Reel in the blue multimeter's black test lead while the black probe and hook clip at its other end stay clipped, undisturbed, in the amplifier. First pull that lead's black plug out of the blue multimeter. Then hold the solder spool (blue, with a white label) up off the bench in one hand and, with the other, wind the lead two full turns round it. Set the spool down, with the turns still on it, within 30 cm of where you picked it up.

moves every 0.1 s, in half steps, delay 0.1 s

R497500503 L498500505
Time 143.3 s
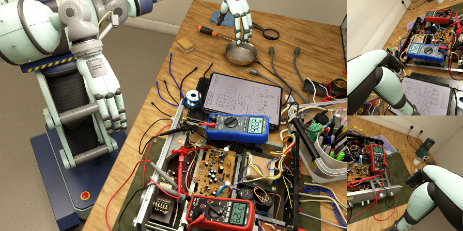C549 R471635373500600500549500413096t515488623i521606624m504606625r487607622e379613389 L553643465500600501451499587096t515512623i521394624m504394625r487393622e528643554

Rm500498500
Ri498500500m500481499r500489501
Ri496500500m500456485r500458494
Ri495500500m502444462r502436467
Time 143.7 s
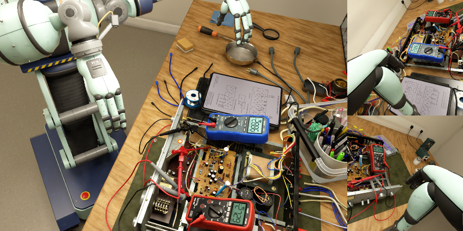C549 R471635373499600500549500413093t515488623i519606624m504586623r487592623e379613389 L553643465499600501451499587096t515512623i521394624m504394625r487393622e528642554

Ri496500500m502457456r503447447
Rm502480467r502475456
Rr501495477
Rm500498493r500499493
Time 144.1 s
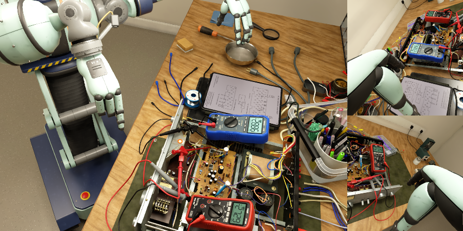C549 R471635373499600500549500413072t515488623i515605624m506544579r490540572e379613389 L553643465499600501451499587096t515512623i521394624m504394625r487393622e528642554

R499498503i500497501m500500495r500500494
R502500506497496499500t500503501i500492502r500501496 L497504497499504498500
R511506511494490500500t500507501i500488501 L497512482500510496500
R519514516489482500500t500510501i500488500 L497522465500518494500
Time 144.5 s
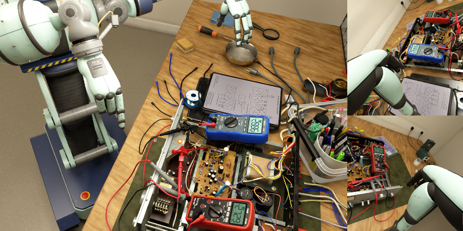C549 R472636374500600497552498415065t515490624i516597626m506544574r490540566e379613389 L553644463501600501454500589096t515512623i521394624m504394625r487393622e528641554

R526518522487476501500t500511501i500489500 L497530449501524491500
R531520524485472500500t500511500i500490500 L497536439501526491500
R534522525482470498500t500511500i500489500 L497538432500528489500
R534522525482470498500t500511500i500489500 L496538431500532489500
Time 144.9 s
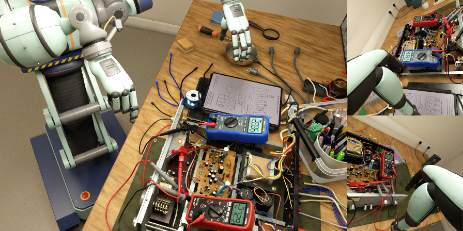C549 R479641378501599486568489428045t515504625i516584625m506544574r490540566e381616389 L553652450508600501472501596096t515512623i521394624m504394625r487393622e527631551

R534522527483470500500t500511500i500489500 L495538429500532489500
R534522525483470500500t500511500i500489500 L497540428500530489500
R536524525480468499500t500510500i500488500 L496542424500532489500
R536524526480468499500t500509500i500490500 L496542424498530490500
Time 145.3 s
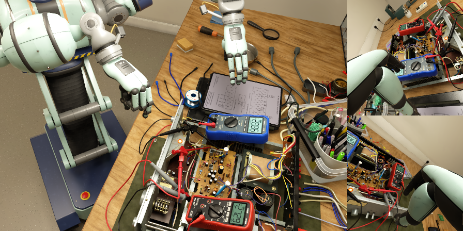C549 R487646382506596473583480448025t515517625i516570625m506543574r490540566e383619388 L553661433515599500496501600096t515512623i521394624m504394625r487393622e527621540

R534524527483468500500t500509500i500495500 L496540426498526490500
R534524527483468500500t500510500i500497500 L496538431499522492500
R531524524482470498500t500505499i500493498r500500499 L494536431499520492500
R531522524482470498500t502519494i503478492m500500497r500500497 L495536433499520492500
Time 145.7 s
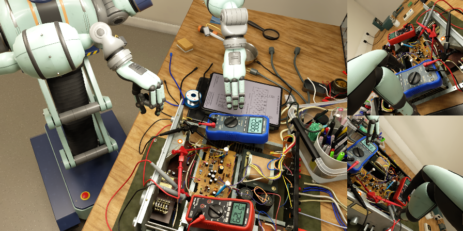C549 R494650387512592464592475469013t515526625i516565626m506543574r490540566e386621388 L553669419521598497512501599096t515512623i521394624m504394625r487393622e529618528

R533522523483468500500t500501500i499500500m500500501r501500500 L497534439500518494500
R534524525483468500500t500504499i500500501m500500501r500500501 L499528449499516496500
R534524525482470498500t501511497i501494498m500500499r500500499 L498522462499512496500
R536524526482470498500t499497501i499506501m500500501r500500501 L497512477499506496500
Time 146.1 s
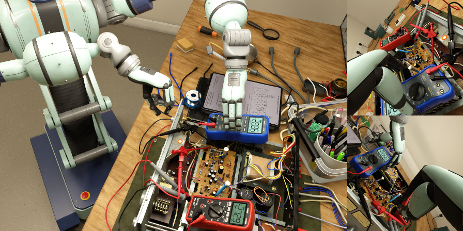C549 R503656391524586455596472498000t516535622i516556624m506544574r490540566e389626388 L554676405524597494525500597096t515512623i521394624m504394625r487393622e530618512

R539528528483470500500m500500501
R544532530481468501500m500500501
R550534534480468499500
R551536536482468498500
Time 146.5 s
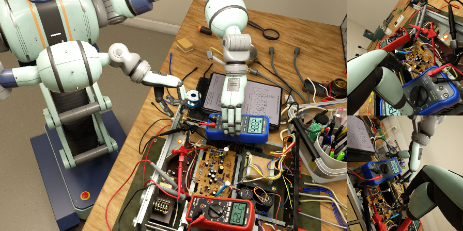C549 R514663397535579450594474524008t515530624i515562625m506544574r490540566e396630390 L553677403525597493526500597096t515512623i521394624m504394625r487393622e530618511

R550534534482468498500e540522521
R549536532483470500500e541512527
R549536537483468500500e546476544
R544536536483470500500e549444564
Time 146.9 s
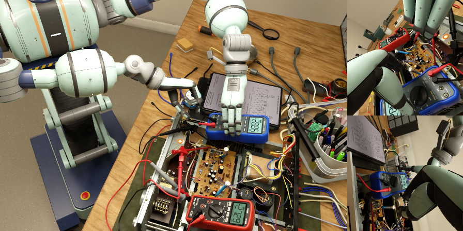C549 R526671404547573450585480549008t515530624i515563625m506544574r490540566e404629397 L553677403525597493526500597096t515512623i521394624m504394625r487393622e530618511

R536530531485474500500e551438579
R524526529489478500500e553444589
R515520522494484500500e550454592 L497498503
R508510514496490500500e540474574
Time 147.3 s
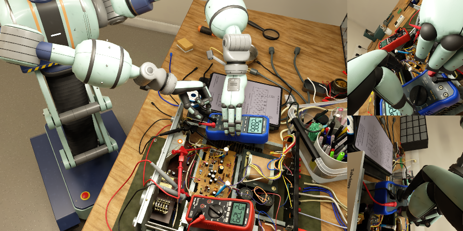C549 R534677409554569452575485564008t515530624i515563625m506544574r490540566e414615415 L554677403525597493526500597096t515512623i521394624m504394625r487393622e530618511

R506508510495494498500e529504540
R502512510496496500500e519520514
Re514518507
hold
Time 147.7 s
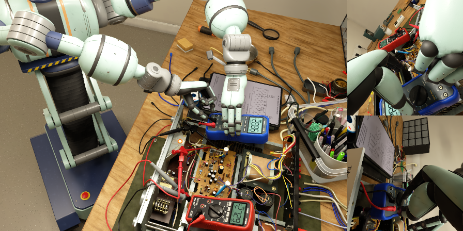C549 R537678410557567452573486567008t515530624i515563625m506544574r490540566e416615419 L553677403525597493526500597096t515512623i521394624m504394625r487393622e530619511

hold
hold
hold
hold
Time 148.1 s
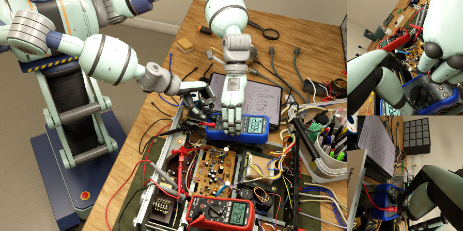C549 R536678410557567452573487567008t515530624i515563625m506544574r490540566e416615419 L553677403525597493526500597096t515512623i521394624m504394625r487393622e530618511

L496498506
L496496506
L498496505
hold
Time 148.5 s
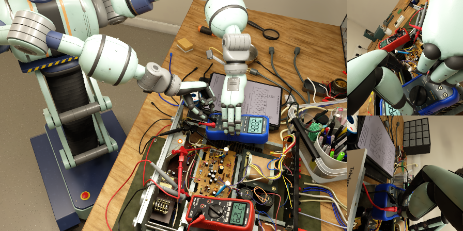C549 R536678410557567452573486567008t515530624i515563625m506544574r490540566e416615419 L553677404525597493526500597096t515512623i521394624m504394625r487393622e530618511

hold
R500500504499500498500 L502508506
R503500507 L505518507
R503504507e515522505 L505524507
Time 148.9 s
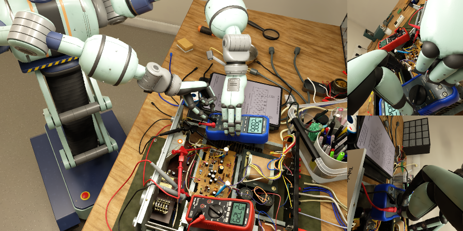C549 R537678411557567452573486567008t515530624i515563625m506544574r490540566e417616419 L554679404525597493526500597096t515512623i521394624m504394625r487393622e530619511

R503504507e513524501 L505524507
R500502506e513526499 L505524507
R500500506500500500500 L506526504
R500500506 L508530503t500499500i500501500m500501500r500501500
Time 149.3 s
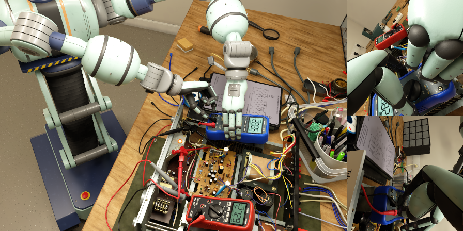C549 R538679412557566452572486567008t515530624i515563625m506544574r490540566e418616420 L556685404525597493526500597096t515512623i521394624m504394625r487393622e531622511

R500498506502500499500 L505526502t500496501i500504501m500505500r500505500
L503518503i500504501
L501508502t500494501i500507501m500505500r500505500
L497502503t500497500i500506500m500505500r500505500
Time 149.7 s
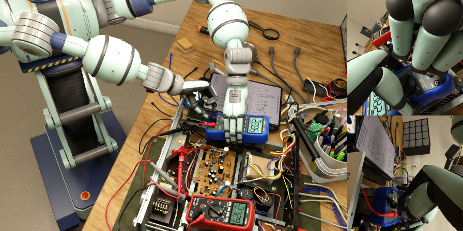C549 R539679412558567453572485567008t515530624i515563625m506544574r490540566e418617421 L557689404525597493526500597096t515509624i521398625m504398625r488398622e532624510

Lt500498501i500505500m500505500r500505500
Li500504500m500505500r500505500
Li500505500m500505500r500505500
Li500501500m500505500r500505500
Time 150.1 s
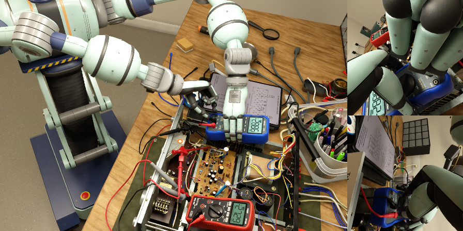C549 R539679412558567453572485567008t515530624i515563625m506544574r490540566e418617420 L557689404525597493526500597091t515510624i521404625m504404625r488404622e532624510

Li500501500m500501500r500506500
Lt500485503i500506501m500502500r500501500
Lt501472504i500514501m500506500r500503500
Lt501463503i500520501m500510500r500505501
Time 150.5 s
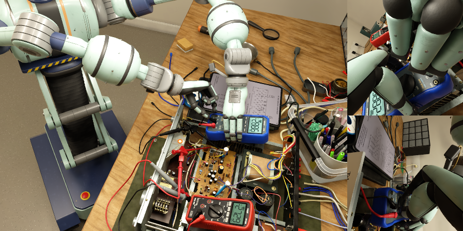C549 R539679412558567453572485567008t515530624i515563625m506544574r490540566e418617420 L557689404525597493526500597087t515506625i521405625m504405625r487405621e532624510

Li500520501m500511500r500506501
Lt501468501i499522500m500512499r500507501
R498502501499500498500
R501508502500500496500 Lt500470501r501506500
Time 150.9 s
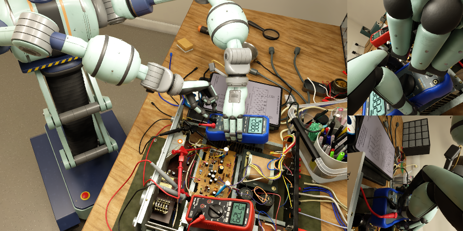C549 R539679412558566452572485567008t515530624i515563625m506544574r490540566e418617420 L557689404525597493526500597082t515503625i521406625m504405625r487406622e532624510

R503514503500500496500
R504518500500500494500
R503520501500500494500
R501518502500502496500
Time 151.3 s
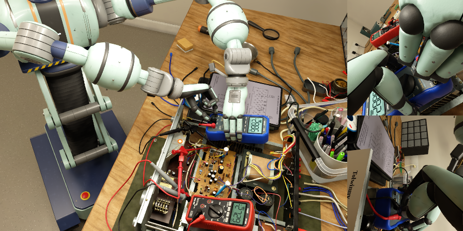C549 R540683412561564453572482567008t515530624i515563625m506544574r490540566e418623416 L557689404525597493526500597082t515503625i520406625m504406625r488406622e532624510

R501514502
R501510502
R501508502
hold
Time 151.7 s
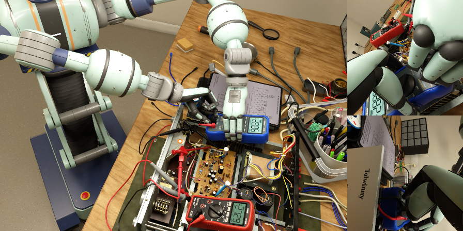C549 R541685412561563452572481567008t514530624i515563625m506544574r490540566e418625415 L557689404525597493526500597082t515503625i520406625m504406625r488406622e532624510

hold
hold
Rt501500501
hold
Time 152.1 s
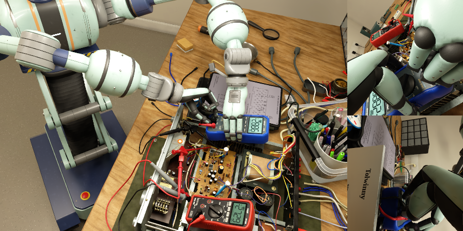C549 R541685412561563452572481567008t514530624i515563625m506544574r490540566e419625415 L557689404525597493526500597082t515503625i520406625m504406625r488406622e532624510

R499502503502498499500 Lt499470501i500521500r500506500
R499508503
R499510503t502500500
R498498501 L497500503
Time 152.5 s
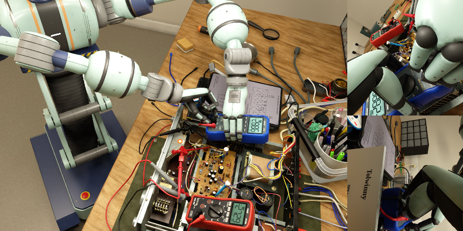C549 R540685412561563453572481567008t513530625i515563625m506544574r490540566e418626414 L557689404525597493526500597082t514503625i520406625m503406625r487406621e532624510

R498496501
Rt504499500
hold
hold
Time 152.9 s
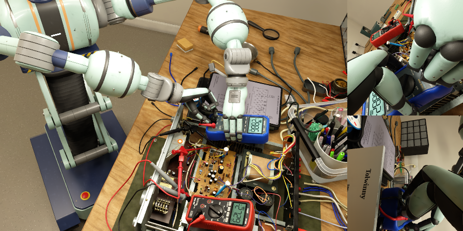C549 R540685412561564453572481567008t515530624i515563625m506544574r490540566e418626414 L557689404525597493526500597082t514504625i520406625m503406625r487406621e532624510

Rt503499500
Rt501503500i500499501
R496500501t500505500i500497501
R496500501502502499500
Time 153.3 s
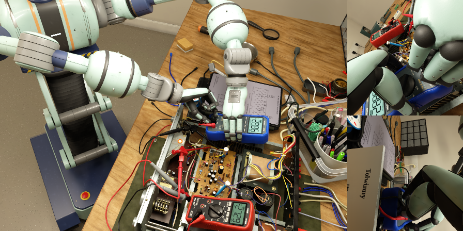C549 R540685412561564453571481567008t515531624i515563625m506544574r490540566e418626414 L557689404525597493526500597082t514504625i520406625m503406625r487406621e532624510

R496500501t501506500i501494500
Rt501506500i501493500
Rt501506500i501494500
Rt501501499i500493499
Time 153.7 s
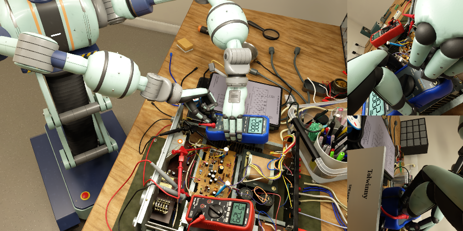C549 R540685412561564453572480566000t514535625i516556626m506544574r490540566e418626414 L557689404525597493526500597082t514504625i520407625m503406625r487406621e532624510

Rt502511496i501490496r500500499
Rt504524490i504478489m500500497r500500497
Rt504530487i505474486
Rt503522492i503482492m500500497r500500497
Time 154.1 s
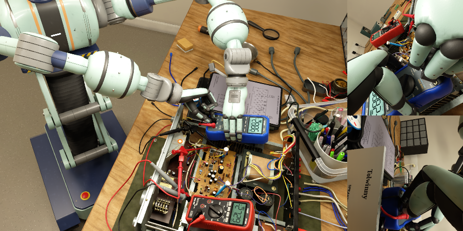C549 R540685412561564453572480566000t514536624i517553625m506544572r490540564e418626414 L557689404525597493526500597082t514504625i521407625m504406625r487406621e532624510

Rt503520492i503483492m500500497r500500497
Rt503525490i503478489m500500497
R497500503t502529487i503474486m500500497r500500497
R496494501t504525490i505477489m500500497r500500497
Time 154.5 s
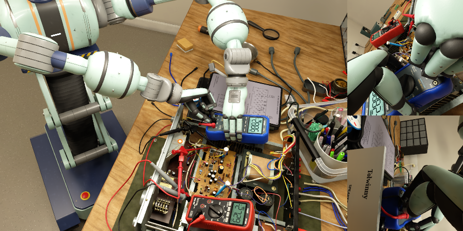C549 R540685412561564453572480566000t514537624i516553625m506544569r490540561e418626413 L557689404525597493526500597082t514504625i521407625m504406625r487406621e532624510

R496492501t503519493i503484493m500500497
R494488502t503521491i504481491m500500497r500501497
R495484504t503525489i504477489m500500497 Lt500471502m501511500r501507501
R493482505t504529487i506474486e500512494
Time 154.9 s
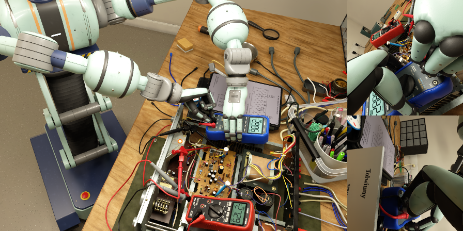C549 R540685412561564453572480566000t514537624i516554625m506544565r490541558e417625413 L557689404525597493526500597082t514504625i521407625m504406625r487406621e532624510

R491480506t504532485i506471484m500501498r499501499
R491482504t505530486m500501498
R494484502t505523491i504478490r500501499 L499500503t501470502r500505500
R494484502t507516494i503484493r500501499
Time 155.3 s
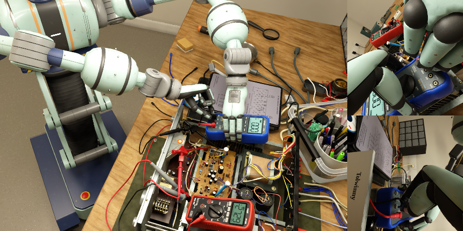C549 R539681412561564453572480566000t511538624i517553625m506545563r490542556e416624413 L557689404525597493526500597083t514505625i521407625m504407625r488406622e532624510

R493480503r500501499
R490476502
R492478501
R493486503
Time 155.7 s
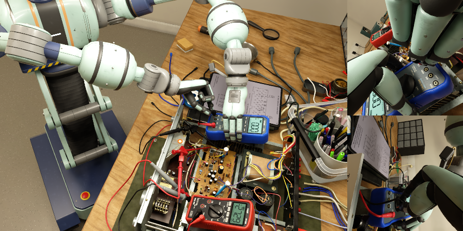C549 R538676412561564453572480566000t513538624i519554626m506545562r490543555e415619414 L557689404525597493526500597083t514505625i521407625m504406625r487406622e532624510

R495492504
hold
hold
R498500501t507517494
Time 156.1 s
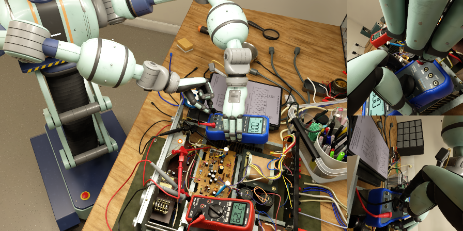C549 R537675413561564453572480566000t513538624i519554626m506545562r490543555e414618414 L557689404525597493526500597083t514505625i521407625m504406625r487406622e532624510

Lt501476502i500516501m500508500
Lt500491502i500506501m500503500r500502500
Lt500501500i500499500m500499500r500499500
hold
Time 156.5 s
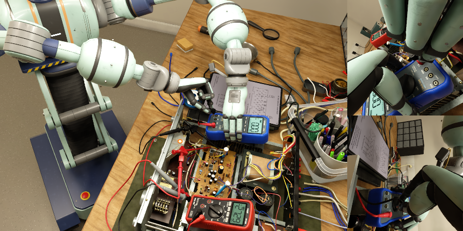C549 R537675413561564453572480566000t514538624i519554626m506545562r490543555e414618414 L557689404525597493526500597087t514508624i521406625m504405625r487405622e532624510

Lt500499500i500499500m500499500r500499500
Lt500499501m500499500r500499500
Rt507517494 Lt500500501i500498500m500497500r500497500
Lt501504499i500493500m500492500r500492500
Li500491499m500490500r500492500
Lt502503499i500492499r500493500
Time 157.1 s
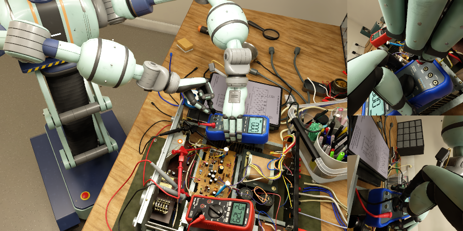C549 R537675413561564453572480566000t515537624i519554626m506545562r490543555e414618414 L557689404525597493526500597094t514510623i521402625m504402626r487402622e532624510

Lr500495500
Lt501500500
hold
hold
hold
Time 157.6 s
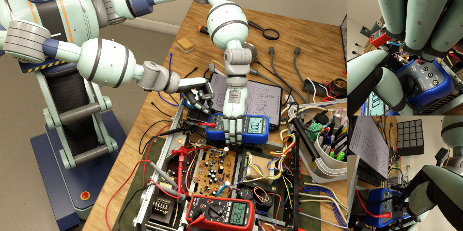C549 R537675412561564453572480566000t515537624i519554626m506545562r490543555e414618414 L557690404525597493526500597096t515512623i521394624m504394625r487393622e532624510

hold
Rt507517493i500483492
hold
hold
Rt504518494i502484494
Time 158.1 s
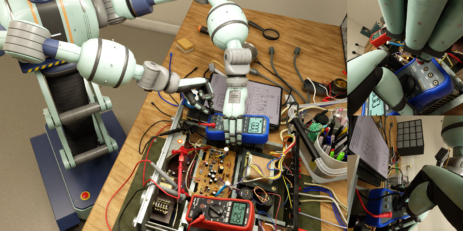C549 R537675412561564453572480566000t520537624i516554625m506545562r490543555e414618414 L557690404525597493526500597096t515512623i521394624m504394625r487393622e532624510

hold
Rt500517494 L497494503
L495490504
R497498503502500499500t498516494i503482492 L491476506
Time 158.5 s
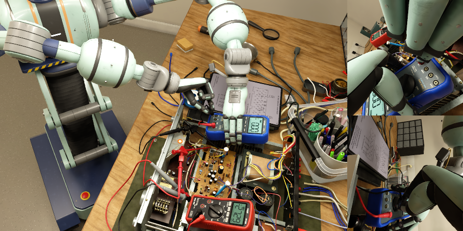C549 R538675412561564453572480566000t520538624i516555626m506545562r490543555e414618414 L557689404525597493526500597096t515512623i521394624m504394625r487393622e532624510

R496498506504502499500 L488464507
R494496511512504497500 L485450512
R492496518520506496500e499534475 L484444519
R490496523528510495500e495542465 L486450536501500502500
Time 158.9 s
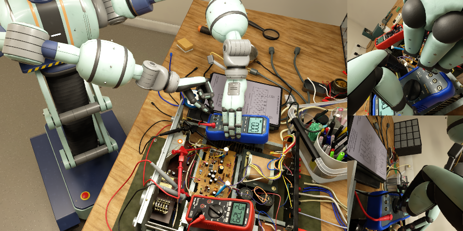C549 R537675415561567457573473563000t518537624i516555626m506545562r490543555e413620411 L554679406525597493526500597096t515512623i521394624m504394625r487393622e530620513

R490498528532512494500e493550462 L490462556501500504500
R490496530534514493500e493560462 L495474579502500506500
R491498532535514495500e493574462 L499480600502500506500
R488498530535512495500t499516494e494584464 L499484610503500507500
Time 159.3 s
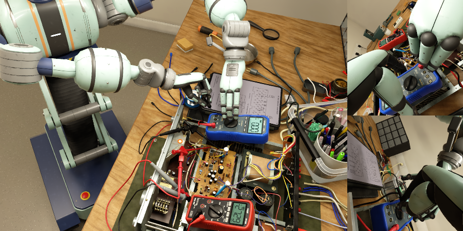C549 R535674421560574469577456546000t518537624i516555626m506545562r490543555e410631402 L553673421522597494526500597096t515512623i521394624m504394625r487393622e531623529

R488496529535512495500e495586470 L497484613503500507500
R490498528535512495500e497576482 L498486608503500507500
R490498530532512494500e500568489 L499488606503498507500
R485496534532512494500 L500488610505498507500
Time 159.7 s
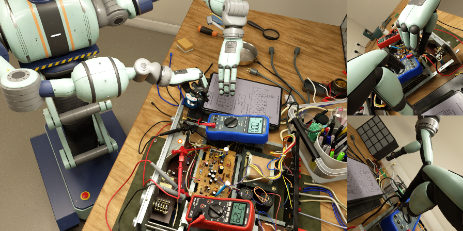C549 R533674427561578483579444526000t514537624i516554625m506545562r490543555e409647397 L552670443517598495526501597096t515512623i521394624m504394625r487393622e530640547

R480494536533512496500e495548493 L497486611505500507500
R470496544535512495500 L493492606504500509500
R463492549535512495500e491542493 L489496597504500509500
R460486550535514495500e491516493 L480506575506500509500
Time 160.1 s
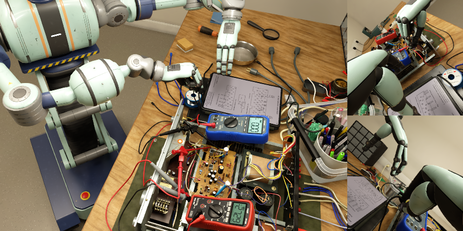C549 R529672435563578496578438506000t514537624i516554625m506545562r490543555e408656396 L552668463512599496526501597096t515512623i521394624m504394625r487393622e528659554

R457482549533514496500e490496491 L471518552506500509500
R458474540532516498500e490482491 L460530535506502509500
R464460529532518500500t503516494e491458493 L455538522504502509500
R470442523530518501500t504518493i504481491e491438495 L455538516503500507500
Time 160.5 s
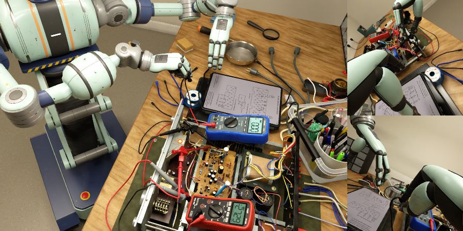C549 R520667444565576508576437481000t514537624i516554625m506545562r490543555e406656394 L545673473506600498526500597096t515512623i521394624m504394625r487393622e525674555

R472440517529520503500t504517494i503483492e491426499 L457538515503500507500
R473430513529520503500t506521492i504480491e487422501 L464528512502500506500
R470428512529520503500t508526490i504479490e484420504 L471520509502500506500
R468430506527520504500t511530487i505476487e477414507 L483512507
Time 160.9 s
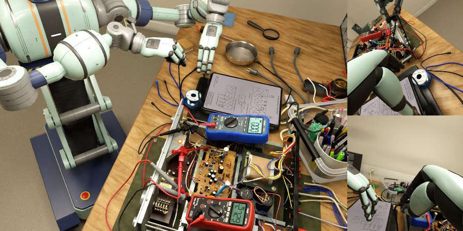C549 R514654447565574515572446456000t509536624i517552624m506545562r490543555e405639395 L537681475502600500526499597096t515512623i521394624m504394625r487393622e521683557

R467432503525518503500t513533485i506473485e469414508
R462428498525516503500t514535482i506470482e460424503 L497498503
R457424494525516503500t514536481i506469481e460446497
R455424490523516504500
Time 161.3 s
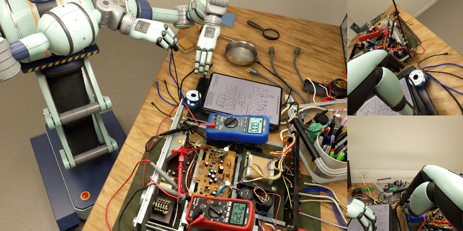C549 R507639447566572521566458438000t509538624i517551624m506545562r490543555e399620397 L535682475500600501526499597096t515512623i521394624m504394625r487393622e520684557

R457430489521514505500t515536481
R465440492519512503500
R474454495513510501500
R484476498
